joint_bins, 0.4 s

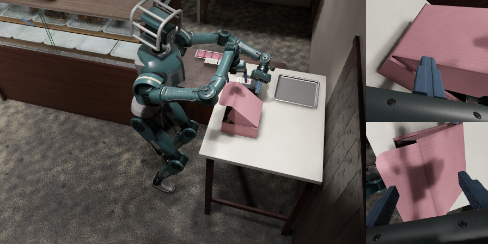R joints 101 4 -79 87 -92 101 -7, 446 57 1077, 21 0 -98, 98 -1 21, 90. L joints 72 40 -78 64 -41 69 -58, 564 135 945, -3 -88 -48, -90 -19 40, 0. Torso joints 377. Base. Camera 590 -1287 2300, -21 61 -76, 96 29 -4

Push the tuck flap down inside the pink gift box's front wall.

128 128 128 128 128 128 128 209 135 98 125 86 100 124 82 0 128 128 128 128
